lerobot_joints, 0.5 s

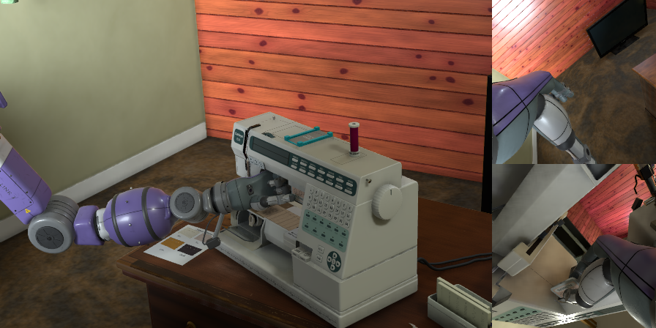R joints 48 12 56 82 -45 -1 -65, 422 -728 181, -12 -95 27, 99 -13 0, 7, tips 15 31 124, 16 62 125, 6 44 74, -10 40 66. L joints 160 17 -75 90 96 -107 75, 420 -16 528, 0 0 -100, -100 0 0, 96, tips 15 12 123, 21 -106 124, 4 -106 125, -13 -107 122. Torso joints 417. Camera -718 -1567 851, 71 59 -39, 62 -78 -7
{"right_j1.pos": 47.8, "right_j2.pos": 12.3, "right_j3.pos": 55.9, "right_j4.pos": 82.0, "right_j5.pos": -45.4, "right_j6.pos": -0.8, "right_j7.pos": -64.9, "right_grip.pos": 7, "right_thumb_x.pos": 15.1, "right_thumb_y.pos": 31.1, "right_thumb_z.pos": 124.1, "right_index_x.pos": 15.6, "right_index_y.pos": 62.0, "right_index_z.pos": 125.0, "right_middle_x.pos": 6.3, "right_middle_y.pos": 43.6, "right_middle_z.pos": 74.2, "right_ring_x.pos": -10.0, "right_ring_y.pos": 40.4, "right_ring_z.pos": 65.9, "left_j1.pos": 160.3, "left_j2.pos": 16.9, "left_j3.pos": -75.0, "left_j4.pos": 89.9, "left_j5.pos": 96.1, "left_j6.pos": -106.7, "left_j7.pos": 74.7, "left_grip.pos": 100, "left_thumb_x.pos": 15.0, "left_thumb_y.pos": 12.0, "left_thumb_z.pos": 123.1, "left_index_x.pos": 21.1, "left_index_y.pos": -105.7, "left_index_z.pos": 124.2, "left_middle_x.pos": 4.0, "left_middle_y.pos": -106.2, "left_middle_z.pos": 125.3, "left_ring_x.pos": -12.5, "left_ring_y.pos": -106.9, "left_ring_z.pos": 121.5, "t1.pos": 417.3}

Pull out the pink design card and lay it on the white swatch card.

{"right_j1.pos": 47.1, "right_j2.pos": 12.8, "right_j3.pos": 54.9, "right_j4.pos": 83.1, "right_j5.pos": -44.7, "right_j6.pos": -2.3, "right_j7.pos": -64.3, "right_grip.pos": 3, "right_thumb_x.pos": 15.1, "right_thumb_y.pos": 35.1, "right_thumb_z.pos": 124.1, "right_index_x.pos": 15.6, "right_index_y.pos": 59.0, "right_index_z.pos": 125.0, "right_middle_x.pos": 6.3, "right_middle_y.pos": 43.5, "right_middle_z.pos": 74.0, "right_ring_x.pos": -10.0, "right_ring_y.pos": 40.2, "right_ring_z.pos": 66.7, "left_j1.pos": 160.4, "left_j2.pos": 17.0, "left_j3.pos": -75.0, "left_j4.pos": 90.0, "left_j5.pos": 96.2, "left_j6.pos": -106.8, "left_j7.pos": 74.7, "left_grip.pos": 100, "left_thumb_x.pos": 15.0, "left_thumb_y.pos": 12.0, "left_thumb_z.pos": 123.1, "left_index_x.pos": 21.1, "left_index_y.pos": -105.7, "left_index_z.pos": 124.2, "left_middle_x.pos": 4.0, "left_middle_y.pos": -106.2, "left_middle_z.pos": 125.3, "left_ring_x.pos": -12.5, "left_ring_y.pos": -106.9, "left_ring_z.pos": 121.5, "t1.pos": 417.3}
